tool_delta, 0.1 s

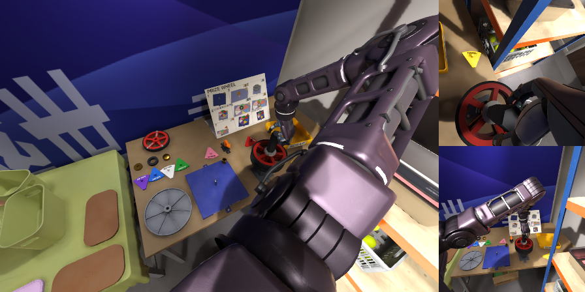R 227 477 449, -34 91 25, 72 42 -55, 49, tips 13 6 104, 20 68 105, 5 68 105, -8 35 49, -18 35 44. Base. Head -48 50. Camera 757, 0 77 64, 100 0 0

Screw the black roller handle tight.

R501500500500482462502t500502500i499503500m500503500r500499504l500499504 B500500500
